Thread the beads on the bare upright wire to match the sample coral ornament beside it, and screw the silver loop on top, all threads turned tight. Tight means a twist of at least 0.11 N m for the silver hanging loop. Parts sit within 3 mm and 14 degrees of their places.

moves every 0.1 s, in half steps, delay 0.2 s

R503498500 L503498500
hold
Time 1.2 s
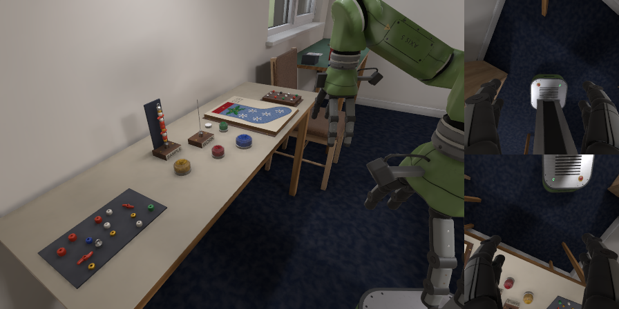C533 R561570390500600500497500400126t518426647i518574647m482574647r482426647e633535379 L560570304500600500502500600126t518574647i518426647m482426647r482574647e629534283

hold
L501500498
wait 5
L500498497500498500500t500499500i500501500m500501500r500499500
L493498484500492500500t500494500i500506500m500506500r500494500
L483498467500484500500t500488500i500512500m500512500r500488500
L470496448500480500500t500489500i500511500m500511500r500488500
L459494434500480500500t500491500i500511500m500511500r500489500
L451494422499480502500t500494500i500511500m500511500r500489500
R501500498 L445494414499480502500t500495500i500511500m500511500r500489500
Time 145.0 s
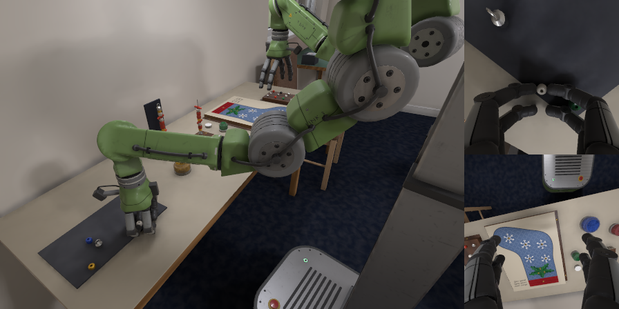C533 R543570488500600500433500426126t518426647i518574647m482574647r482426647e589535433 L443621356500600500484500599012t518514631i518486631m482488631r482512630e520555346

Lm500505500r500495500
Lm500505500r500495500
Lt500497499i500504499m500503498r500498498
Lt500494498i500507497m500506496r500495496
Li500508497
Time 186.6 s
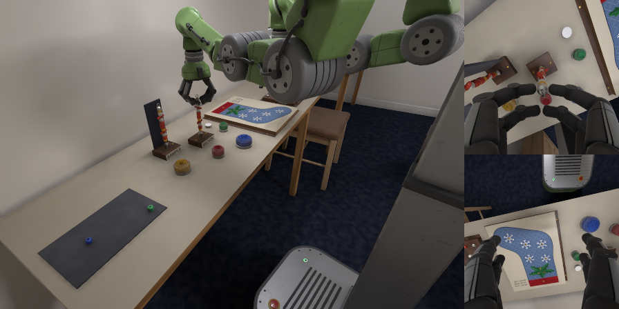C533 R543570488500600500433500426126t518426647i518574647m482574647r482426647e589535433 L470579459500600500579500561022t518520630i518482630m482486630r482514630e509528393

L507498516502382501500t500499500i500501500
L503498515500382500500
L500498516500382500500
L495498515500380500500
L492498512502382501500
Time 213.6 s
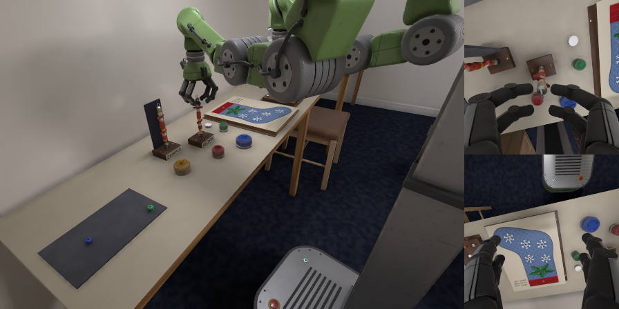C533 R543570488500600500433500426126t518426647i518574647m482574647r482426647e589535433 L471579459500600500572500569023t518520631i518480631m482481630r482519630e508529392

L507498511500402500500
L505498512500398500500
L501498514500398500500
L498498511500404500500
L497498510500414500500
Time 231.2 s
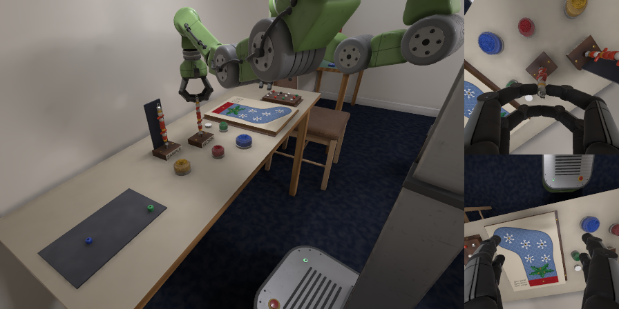C533 R543570488500600500433500426126t518426647i518574647m482574647r482426647e589535433 L467580466500600500402500482007t518511630i518488630m482495629r482505629e504533400

L506498502500530500500
L507498501500530500500
L507498501500530500500
L507498498500530500500t501486490i500523485m500521483r500479484
L507498498500530500500t500495497i500509496m500508495r500492495
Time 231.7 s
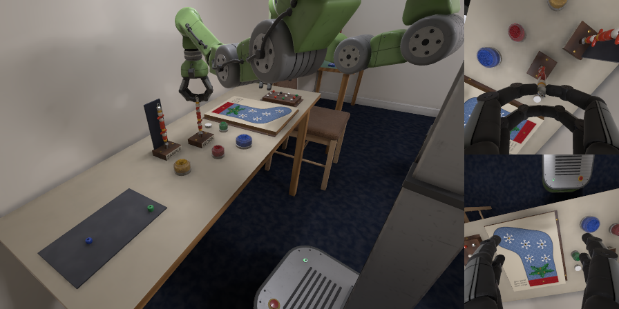C533 R543570488500600500433500426126t518426647i518574647m482574647r482426647e589535433 L468580467500600501400500505007t518511630i518488629m482495629r482505629e505533400

L505498497500530500500t500501500i500500501m500501500r500500501
L505498497499530502500i500499500m500499500r500501500
L507500495499528502500t500501500i500499500m500499500r500502500
L507500495500528500500t500502499i500499499m500498499r500502499
L505500494501528498500t500505500i500495500m500494500r500506500
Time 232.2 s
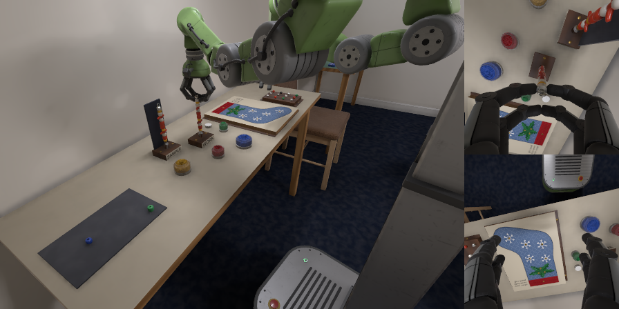C533 R543570489500600500433500426126t518426647i518574647m482574647r482426647e589535433 L469580467500600500406500534012t518513630i518486631m482493630r482507630e506532400

L504498495500518500500t500509501i500491499m500488500r500511500
Lt500507501i500493500r500510501
Lt500501500i500498500
Li500501501
L500500497t500497500i500503500
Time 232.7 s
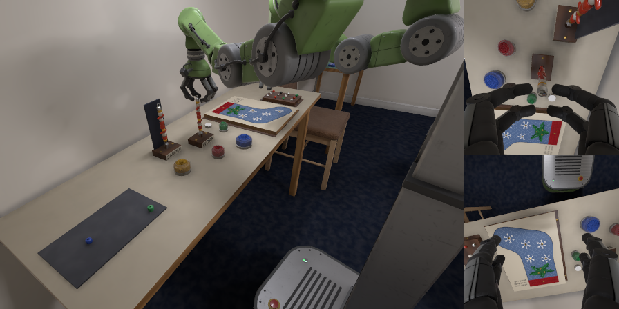C533 R543570489500600500433500426126t518426647i518574647m482574647r482426647e589535433 L470580466500600500411500546027t518522631i518479630m482482630r482518630e506532399

L500510497i500502500
L500520497
L503526497500504500500m500501500
L503526497500508500500
L503524497500508500500
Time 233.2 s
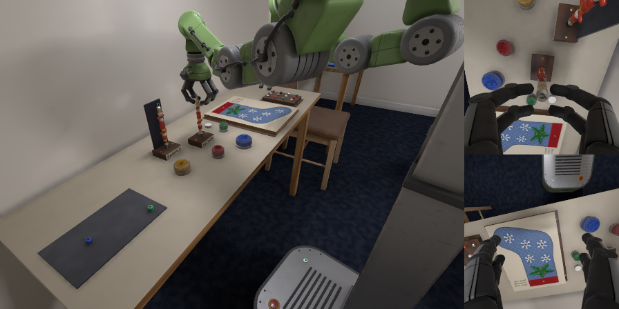C533 R543570489500600500433500426126t518426647i518574647m482574647r482426647e589535433 L470583466500600500411500546022t518519631i518481630m482481630r482519631e506534399

L503516497501510498500t500498500i500502500m500502500r500497500
L504508495500522500500t500498499i500503499m500503499r500497499
L504502493500532500500t500492496i500513494m500513494r500487494
L505498494500542500500t500497500i500503500m500503500r500497500
L506498492500548500500t500494497i500509496m500509496r500490496
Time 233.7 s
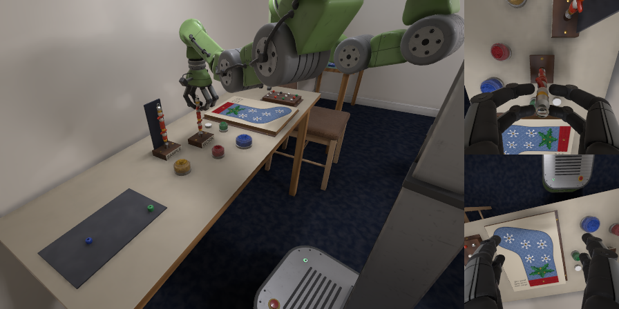C533 R543570489500600500433500426126t518426647i518574647m482574647r482426647e589535433 L470587466500600500418500557018t518517630i518483630m482484630r482516630e507535399

L506496492502552501500t500493496i500511494m500510495r500490494
L506498490500550500500t500494496i500511494m500509495r500491495
L505498491500548500500t500495498i500508497m500503500r500497500
L505498491500544500500t500495499i500506498m500501501r500499501
L504498493500536500500t500496499i500504499m500499502r500501502
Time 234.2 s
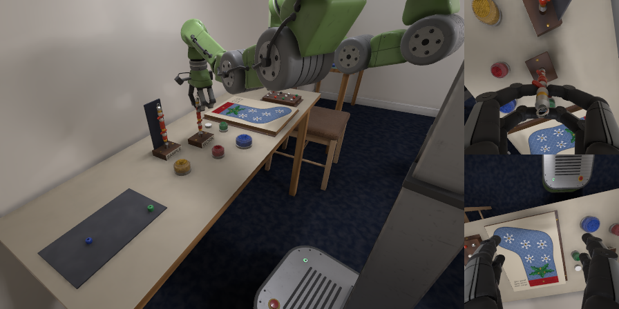C533 R543570489500600500433500426126t518426647i518574647m482574647r482426647e589535433 L471587464500600500449500586010t518514629i518488628m482494626r482507626e508536397

L502498494500528500500t500498499i500503499m500497501r500502501
L501500496501516498500t500498499i500502499m500497501r500503501
Lt500499499i500502499m500497501r500503501
L503500497500502500500t500499500i500501500m500497502
Lr500502501
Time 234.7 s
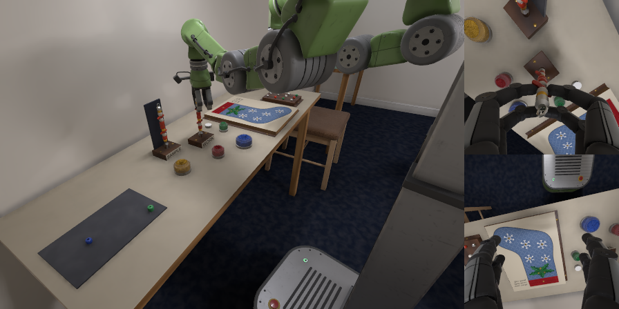C533 R543570489500600500433500426126t518426647i518574647m482574647r482426647e589535433 L472587463500600500471500596011t518514630i518487629m482491628r482509628e508536396

Lt500499500m500498501r500502501
hold
Li500500501
hold
hold
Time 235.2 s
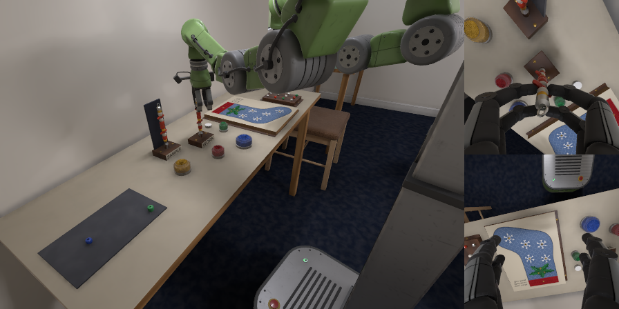C533 R543570489500600500433500426126t518426647i518574647m482574647r482426647e589535433 L472587463500600500471500596012t518515630i518487630m482488630r482512629e508536396

Lt500500501r500501501
hold
Lm500499500
hold
hold
L500498500500490500500
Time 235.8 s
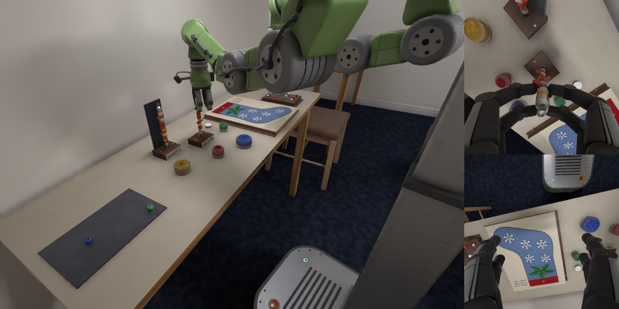C533 R543570489500600500433500426126t518426647i518574647m482574647r482426647e589535433 L472587463500600500471500596013t518515631i518486630m482487630r482512630e508536396

L500498500500482500500m500501500
L499500502500478500500t500501500i500499500m500499500r500501500
L500500500500480500500t500502500i500498500m500498500r500502500
L500498500500482500500t500503500i500497500m500497500r500503500
L500494500502486501500t500504500i500495500m500495500r500506500
L498486499502492501500m500495500
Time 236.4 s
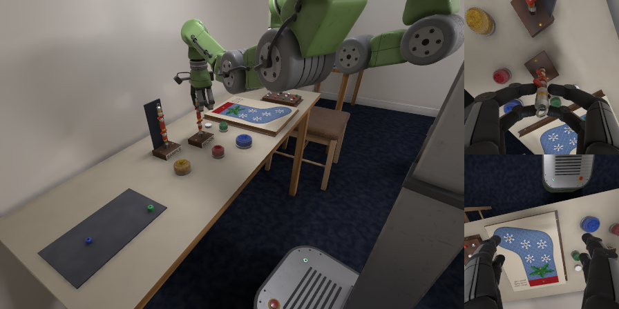C533 R543570489500600500433500426126t518426647i518574647m482574647r482426647e589535433 L472588464500600500457501590015t518516631i518485630m482486630r482514630e508535397

L500472497
L500452497
L501436498t500501500i500498500m500498501r500502500
L501416498t500507500i500493500m500493501r500507500
L508402497t500508500i500491500m500491500r500509500
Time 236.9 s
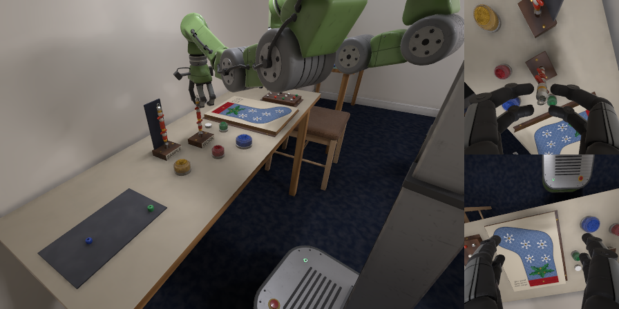C533 R543570489500600500433500426126t518426647i518574647m482574647r482426647e589535433 L471580464500600500452500588023t518520631i518481631m482481630r482519630e508532397

L533410492i500493500m500493500
L560430488498500499500
L573458486
L571478485
L557492486
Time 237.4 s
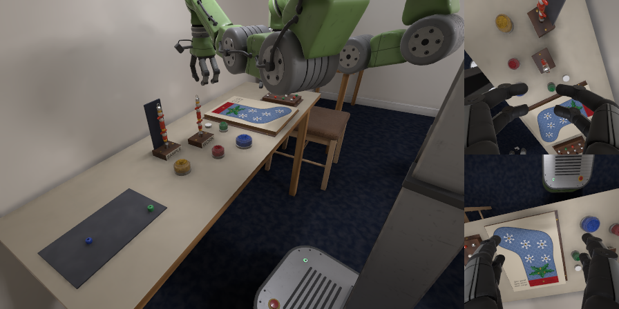C533 R543570489500600500433500426126t518426647i518574647m482574647r482426647e589535433 L479560463500600501452499588040t518528631i518472631m482472631r482528631e512523396

L539496491
L520498496
hold
hold
hold
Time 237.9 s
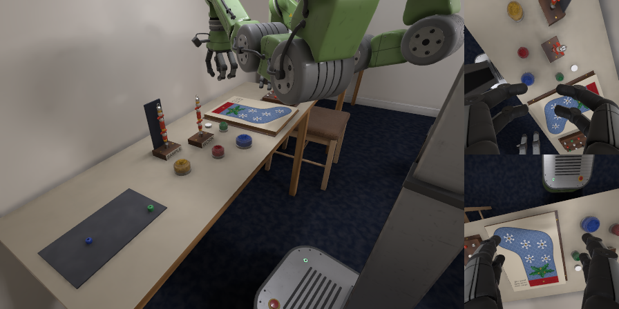C533 R543570489500600500433500426126t518426647i518574647m482574647r482426647e589535433 L490558461500600500452500588040t518528631i518472631m482472631r482528631e517522394

hold
L503498497
hold
hold
hold
hold
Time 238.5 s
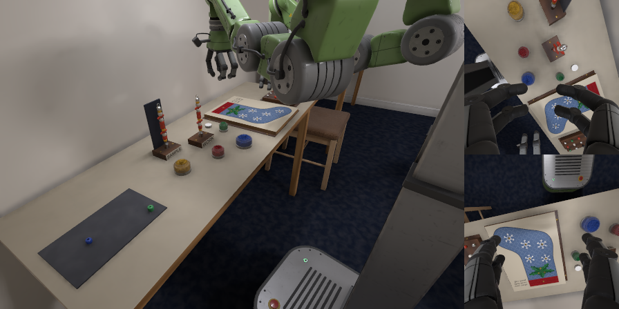C533 R543570489500600500433500426126t518426647i518574647m482574647r482426647e589535433 L490558461500600500452500588040t518528631i518472631m482472631r482528631e517522394

hold
hold
hold
hold
hold
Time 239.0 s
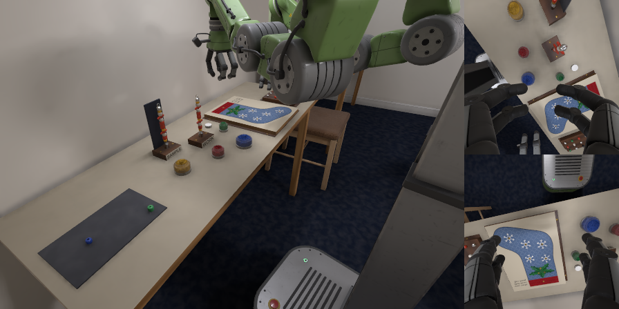C533 R543570489500600500433500426126t518426647i518574647m482574647r482426647e589535433 L490558461500600500452500588040t518528631i518472631m482472631r482528631e517522394

hold
hold
hold
hold
hold
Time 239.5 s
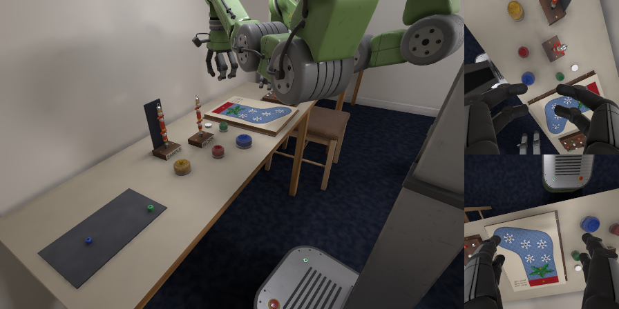C533 R543570489500600500433500426126t518426647i518574647m482574647r482426647e589535433 L490558461500600500452500588040t518528631i518472631m482472631r482528631e517522394

done
